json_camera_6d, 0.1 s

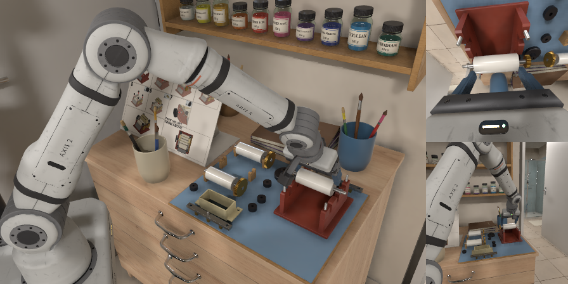R 257 75 900, 39 46 80, -77 -31 55, 93. Camera 722, -7 -82 -57
{"arm": {"position": [0.257, 0.075, 0.900], "rotation": [-0.501, 0.833, -0.234, -0.774, -0.310, 0.552], "gripper": 0.093}}

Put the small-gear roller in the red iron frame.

{"arm": {"position": [0.257, 0.078, 0.902], "rotation": [-0.502, 0.833, -0.233, -0.774, -0.312, 0.552], "gripper": 0.083}}
